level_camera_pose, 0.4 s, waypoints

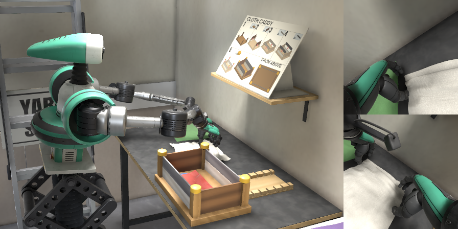R 186 782 1770, -3 99 11, 91 -2 42, 57, tips 15 11 124, 24 83 125, 6 83 126, -10 40 66, -22 39 60. L 191 831 1991, -2 100 5, -81 1 -59, 52, tips 15 -15 124, 24 -81 125, 7 -83 125, -10 -40 65, -21 -39 59. Base. Camera 1660, 1 34 94, 100 -2 0
R547696692497599511591498542057t500500500i500500500m500500500r500500500l500500500 L548708748498600505419501441052t500500500i500500500m500500500r500500500l500500500 B500500500

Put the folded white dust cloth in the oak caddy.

R545697692498599511594498534058i501500500 L538699739504600496409502459058t500504500i500498500m500499500r500500501l501500501
